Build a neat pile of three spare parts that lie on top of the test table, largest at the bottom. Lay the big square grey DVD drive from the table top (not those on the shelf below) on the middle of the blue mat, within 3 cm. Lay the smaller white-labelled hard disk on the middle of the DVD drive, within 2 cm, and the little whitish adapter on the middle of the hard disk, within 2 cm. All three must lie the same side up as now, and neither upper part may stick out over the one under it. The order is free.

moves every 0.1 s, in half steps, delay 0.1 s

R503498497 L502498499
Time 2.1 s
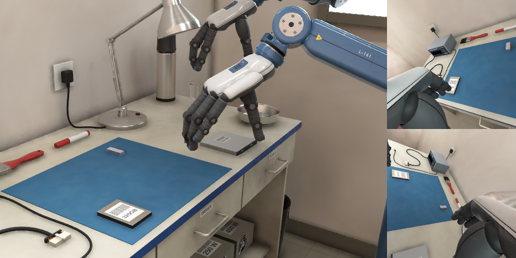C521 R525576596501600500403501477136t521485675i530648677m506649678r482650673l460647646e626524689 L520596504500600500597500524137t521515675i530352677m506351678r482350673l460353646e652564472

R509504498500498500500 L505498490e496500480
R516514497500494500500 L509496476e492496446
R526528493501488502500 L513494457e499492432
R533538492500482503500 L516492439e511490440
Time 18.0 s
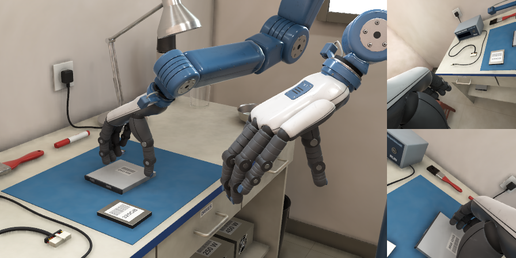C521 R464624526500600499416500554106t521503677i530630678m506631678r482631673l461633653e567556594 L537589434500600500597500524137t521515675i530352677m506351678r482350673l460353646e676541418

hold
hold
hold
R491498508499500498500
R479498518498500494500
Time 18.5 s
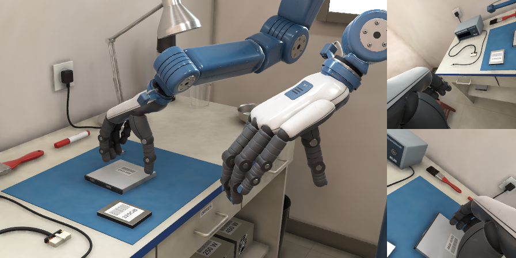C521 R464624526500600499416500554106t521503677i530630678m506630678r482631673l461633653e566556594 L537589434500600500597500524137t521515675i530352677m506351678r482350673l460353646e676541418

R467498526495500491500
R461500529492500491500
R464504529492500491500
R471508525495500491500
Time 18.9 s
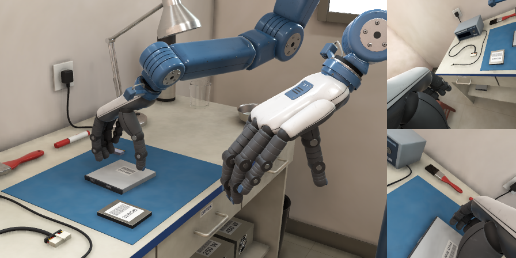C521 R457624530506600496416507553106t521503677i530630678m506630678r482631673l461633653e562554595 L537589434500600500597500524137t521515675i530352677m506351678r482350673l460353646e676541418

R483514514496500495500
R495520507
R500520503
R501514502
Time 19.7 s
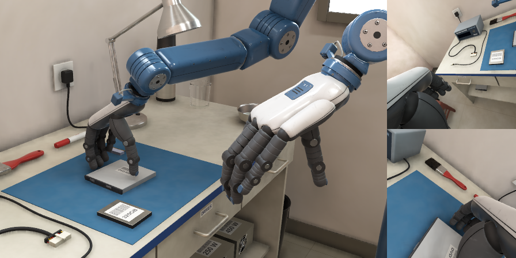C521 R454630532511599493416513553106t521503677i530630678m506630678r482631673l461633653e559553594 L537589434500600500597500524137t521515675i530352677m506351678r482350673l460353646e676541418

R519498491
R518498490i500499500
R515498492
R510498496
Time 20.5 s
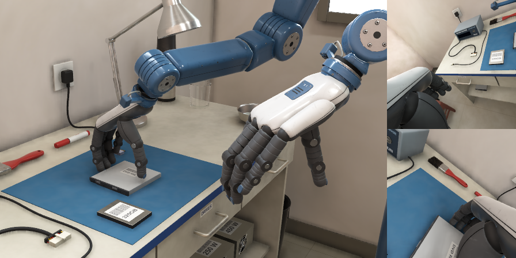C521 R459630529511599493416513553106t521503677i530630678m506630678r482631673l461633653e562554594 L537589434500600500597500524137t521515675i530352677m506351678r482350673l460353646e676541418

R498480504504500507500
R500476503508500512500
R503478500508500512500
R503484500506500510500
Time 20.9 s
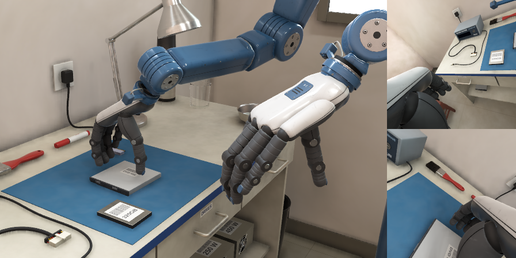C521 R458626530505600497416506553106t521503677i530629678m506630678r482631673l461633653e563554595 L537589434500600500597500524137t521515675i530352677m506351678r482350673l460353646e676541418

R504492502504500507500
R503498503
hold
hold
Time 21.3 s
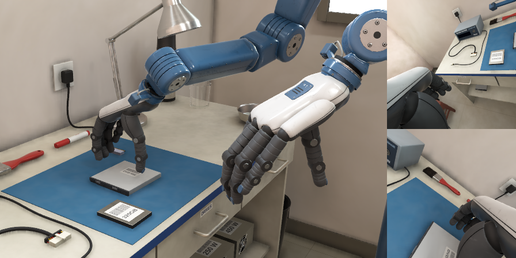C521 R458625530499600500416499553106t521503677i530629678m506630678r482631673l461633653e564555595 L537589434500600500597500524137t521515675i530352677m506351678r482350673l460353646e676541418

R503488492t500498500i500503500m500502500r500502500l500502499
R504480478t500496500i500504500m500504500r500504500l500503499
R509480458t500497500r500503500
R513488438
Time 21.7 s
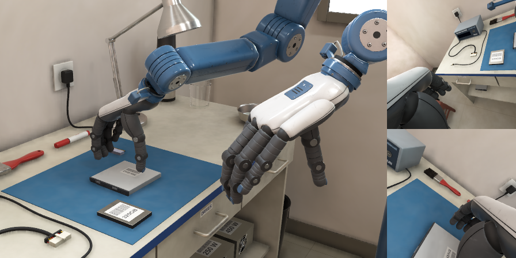C521 R458623528500600500415500553109t521502677i530631678m506631678r482632673l461634652e563555594 L537589434500600500597500524137t521515675i530352677m506351678r482350673l460353646e676541418

R516490417e484484437
R518492405500498500500e470476438
R518496402e451466447
R518500405500498500500e439456452
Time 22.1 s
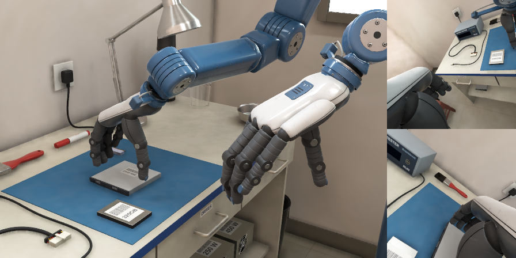C521 R461621510500600500415500553113t521499677i530633678m505634678r482634673l461636652e560552582 L537589434500600500597500524137t521515675i530352677m506351678r482350673l460353646e676541418

R516504412e444454448
R515510423e454456444
R514516440e465462451
R509520458497498500500e474466459
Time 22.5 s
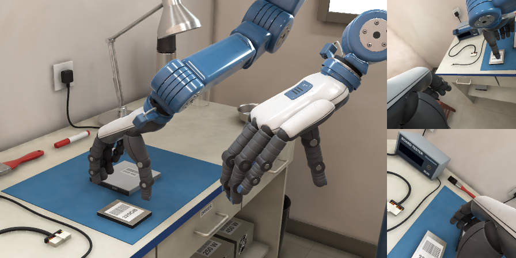C521 R465623490499600501415499553113t521499677i530633678m506634678r482634673l461636652e549543570 L537589434500600500597500524137t521515675i530352677m506351678r482350673l460353646e676541418

R504520478e483476472
R503518495e488486484
R501510502e493494492
hold
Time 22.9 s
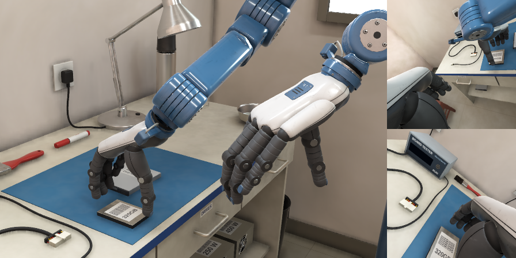C521 R466628484499600501415499552113t521499677i530633678m506634678r482634673l461636652e546538565 L537589434500600500597500524137t521515675i530352677m506351678r482350673l460353646e676541418

hold
hold
R503498503
R503502503
R503506503e491490489
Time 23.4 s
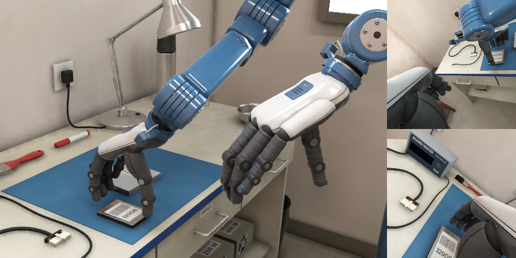C521 R466628484499600500414499552113t521499677i530633678m506634678r482634673l461636652e545538565 L537589434500600500597500524137t521515675i530352677m506351678r482350673l460353646e676541418

R504508505e485488492
R504508505e486490493
R503508503500500500500e491490489
R500506503e491488487
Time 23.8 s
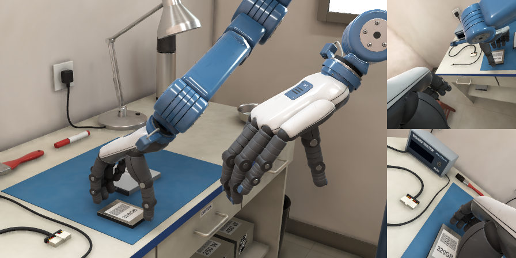C521 R466631484499600500415499552113t521499677i530633678m506634678r482634673l461636652e544537565 L537589434500600500597500524137t521515675i530352677m506351678r482350673l460353646e676541418

R501506502e491488487
R503508503e489488488
R503508503e489488488
R500506503e491490487
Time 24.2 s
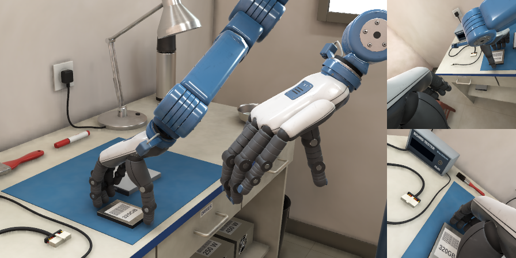C521 R466633484499600501415499552113t521499677i530633678m506634678r482634673l461636652e542535564 L537589434500600500597500524137t521515675i530352677m506351678r482350673l460353646e676541418

R503498503e501496492
R503496503e505498490
Re504498489
hold
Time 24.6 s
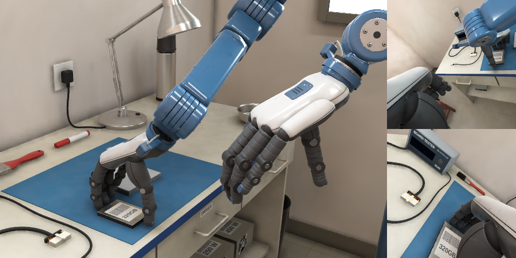C521 R466634484499600500415499552113t521499677i530633678m506634678r482634673l461636652e541534564 L537589434500600500597500524137t521515675i530352677m506351678r482350673l460353646e676541418

hold
hold
Rl500501500
R501494504t500503500i500496500m500496500r500497500l500498501
R503492503t500507500i500493500m500493500r500493500l500495502e486490496
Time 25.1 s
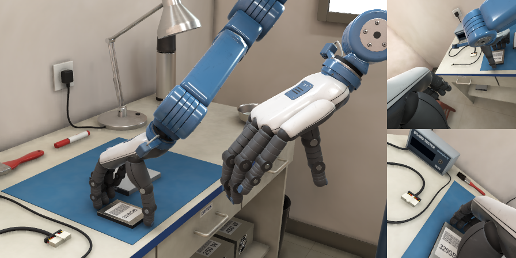C521 R466634484499600500415499552113t521499677i530633678m506634678r482634673l461636652e542534564 L537589434500600500597500524137t521515675i530352677m506351678r482350673l460353646e676541418

R501490502t500509500i500490500m500490500r500490500l500493503e485486495
R500488503t500510500i500490500m500490500r500490500l500491502e486488493
Rt500511500i500490500m500489500r500490500l500490501e492490491
R501496502t500510500i500490500m500489500r500490500l500492500
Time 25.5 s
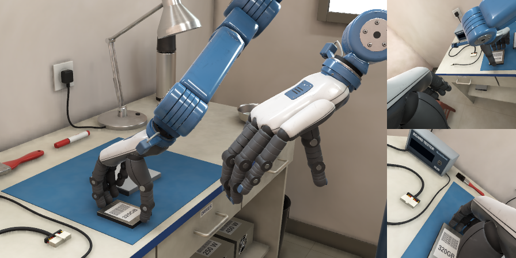C521 R466632484499600500415499552090t521510677i530621678m506622678r482622673l461624656e539533565 L537589434500600500597500524137t521515675i530352677m506351678r482350673l460353646e676541418

Rt500497500i500489500m500489500r500489500l500494499
Ri500489500m500501500r500489500l500493499
Rt500506500i500499500m500500499r500498500l500496500
Rt501521499i500496499m500499499
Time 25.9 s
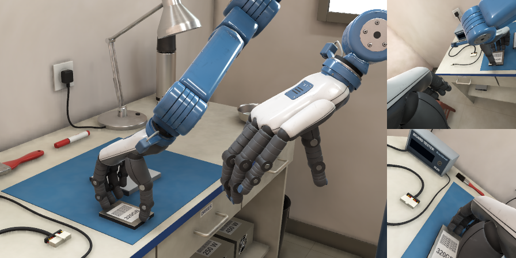C521 R466632484499600500415499552081t521510677i530609678m506616678r482608673l461614655e539533565 L537589434500600500597500524137t521515675i530352677m506351678r482350673l460353646e676541418

Rt502532497i500491499m500493499
Rt502530496i500486498m500492499r500499500l500499500
hold
Re491490489
hold
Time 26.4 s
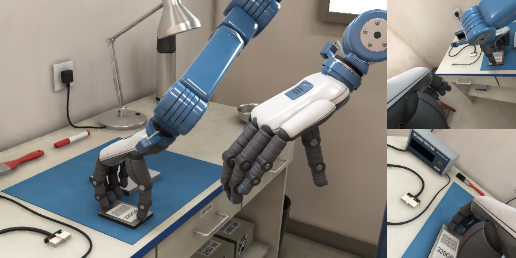C521 R466632484499600500415499552075t521518677i530612678m506616678r482610673l461613655e539533565 L537589434500600500597500524137t521515675i530352677m506351678r482350673l460353646e676541418

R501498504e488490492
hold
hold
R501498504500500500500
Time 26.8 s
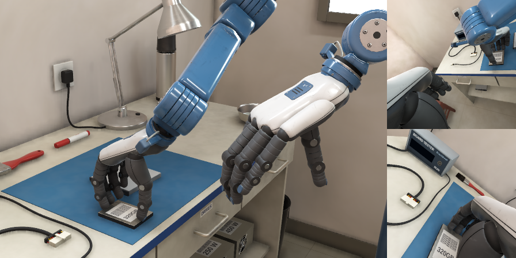C521 R466632484499600500415499552075t520518677i530612678m506616678r482609673l461613655e536531566 L537589434500600500597500524137t521515675i530352677m506351678r482350673l460353646e676541418

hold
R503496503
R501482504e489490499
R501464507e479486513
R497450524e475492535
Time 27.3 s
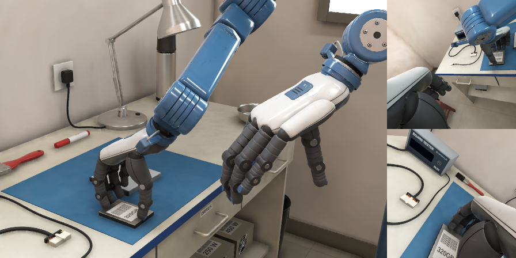C521 R466631484499600501415499552075t520518677i530612678m506616678r482609673l461613655e535531567 L537589434500600500597500524137t521515675i530352677m506351678r482350673l460353646e676541418

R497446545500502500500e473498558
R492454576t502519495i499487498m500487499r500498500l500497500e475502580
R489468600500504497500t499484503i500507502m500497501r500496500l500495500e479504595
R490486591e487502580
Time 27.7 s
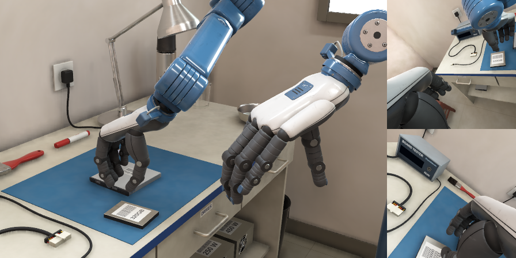C521 R465620493498600501415498553030t523548672i530595676m506605676r482609673l461612655e530530581 L537589434500600500597500524137t521515675i530352677m506351678r482350673l460353646e676541418

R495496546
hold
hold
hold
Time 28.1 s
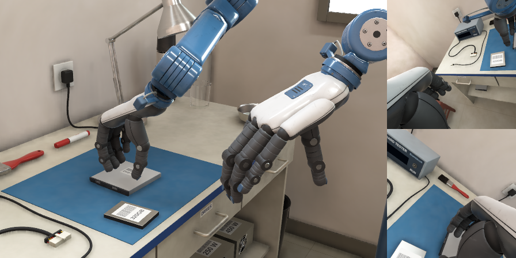C521 R463619505499600500416499554054t522529676i530604678m506605677r482606673l461608655e528531592 L537588434500600500597500524137t521515675i530352677m506351678r482350673l460353646e676540418

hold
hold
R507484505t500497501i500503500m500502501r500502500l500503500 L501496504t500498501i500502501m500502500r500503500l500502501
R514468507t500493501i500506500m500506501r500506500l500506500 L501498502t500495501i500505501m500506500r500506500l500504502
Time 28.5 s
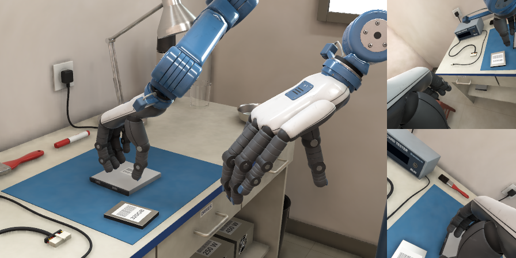C521 R464619505499600501416499554055t522529676i530604678m506605677r482606673l461608655e528531592 L537589434500600500597500524137t521515675i530352677m506351678r482350673l460353646e676541418

R527454513t500491500i500509500m500509500r500509500l500509500 Lt500492501i500508501m500509500r500509500l500506503
R542450521t500490500i500510500m500510500r500510500l500510500 L500498503t500493501i500508500m500510500r500510500l500506503
R560452535t500489500i500510500m500510500r500510500l500510500e501502550 L492500512500502500500t500494500i500503498m500505500r500505500
R574456545t500489500i500510500m500510500r500510500l500510499e506506559 L480506520500504500500t500495500m500505500r500505500l500503502
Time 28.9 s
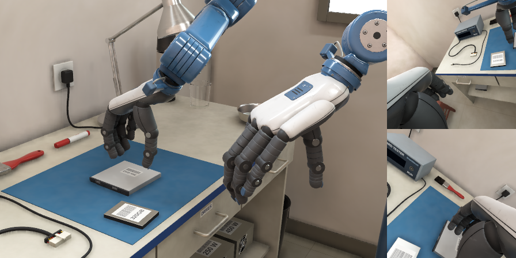C521 R469610507499600501416498554074t521519677i530614678m505614678r482615673l461618655e528531598 L537589434500600500597500524124t522507677i530364680m506361678r482360673l460360649e676541418

R583466552t500489500i500510500m500511500r500511500l500508498e513510560 L467512529500508500500t500496500i500498499m500504500l500503502
R586478555t500489500i500511500m500511500r500511500l500508497e519512561 L456516538498510501500t499500500i500499500m500501500l500499500
R585486558500498497500t500489500i500511500m500511500r500511500l500507497e521512561 L444520546498514501500t500493501i500504500m500501500l501501500
R588490558502494496500t500490500i500510500m500510500r500510500l500506498e524510564 L437524552500518500500t500499500i500501500l501501500
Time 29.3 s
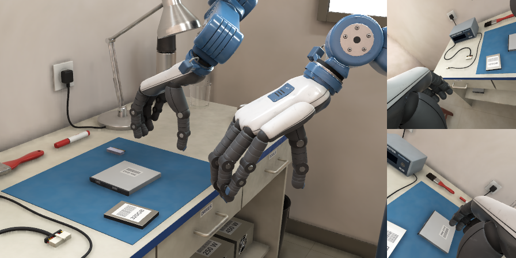C521 R486602517498600500416498554103t521505677i530628678m505628678r482629673l461631653e531533613 L530591440500600500598500519117t521502677i530364678m506365678r482365673l460363651e668544419

R587492560502490496500t500490500i500510500m500510500r500510500l500506498e524506567 L433524554501520502500t500498500i501500500
R585494561502488496500t500490499i500506500m500510499r500510500l500508496e522502571 L433524554501520504500t500502499i500499500l500502501
R580496568500486497500t500491498i500509498m500510499r500510500l500510495e522496577 L434524555501522504500l500500501
R579498575500482497500m500507500e524488585 L434524555501524502500t500501500l500501501
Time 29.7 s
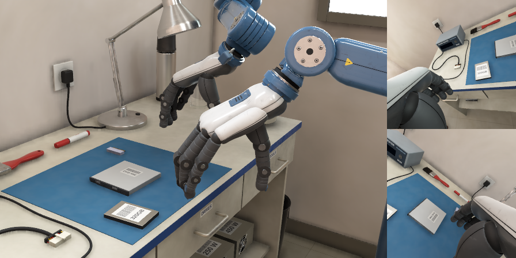C521 R504600530498600500413498548131t521490677i530642678m505642678r482643673l461640650e536535628 L515598451500600499600500504113t521500677i530366678m506366678r482365673l461364651e652549421

R573498580500482497500i500505499l499506497e524480591 L432524556501524502500l499500500
R567500585502482496500e523472594 L432524556501524504500l500499500
R558502588500480497500e525464598 L433526554501522504500l500499500
R552504593500480497500e527454604 L433524554501522504500
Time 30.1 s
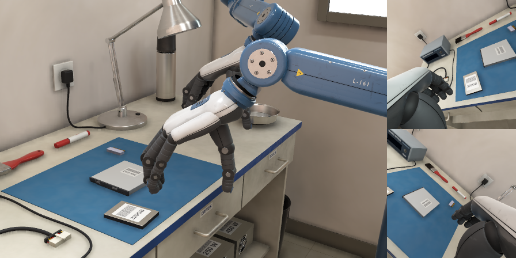C521 R520600546499600500407499536136t521485675i530649677m505649678r482650673l460647646e542531648 L500604463501600499599499485114t521501677i530366678m506366678r482365673l460364652e635550423

R544506597500482497500e530444604 L433526554503522503500
R537506598500482497500e531436606 L434530552503522503500
R531506600500482497500e534428603 L437536550501520504500
R529508600499484498500e537422600 L441540548501518504500
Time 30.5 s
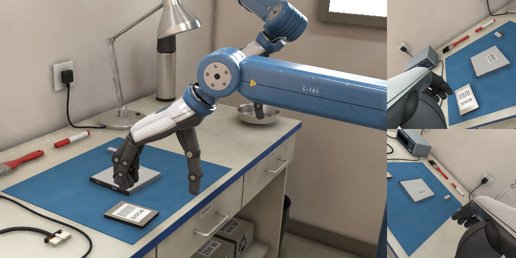C521 R529601567499600500402499522136t521485675i530649677m505649678r482650673l460647646e549519671 L485610474501600499595499468114t521501677i530366678m506366678r482365673l461364652e617550428

R525506592499486498500e537422588 L449544542504514505500
R523506584500488500500e535428573 L460548533504510505500
R519504568500492500500 L473548521501506504500
R515504553500494500500 L485542510
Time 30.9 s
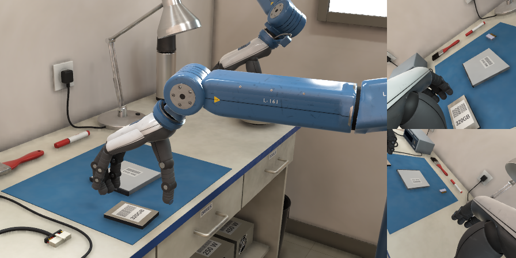C521 R534603587500600500401500510136t521485675i530649677m505649678r482650673l460647646e557503690 L473621484501600500590499457114t521501677i530366678m506366678r482365673l461364652e603550435

R512502538 L497534503
R508500525500498500500 L502522499501500504500
R505498512 L504510499
R503498503
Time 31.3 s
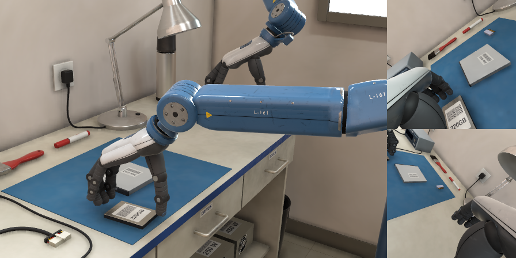C521 R537603597500600500400500507136t521485675i530649677m505649678r482650673l460647646e562495697 L471628485499600500590501456114t521501677i530366678m506366678r482365673l461364652e601550438

L502498499
L502498499500500500500
hold
hold
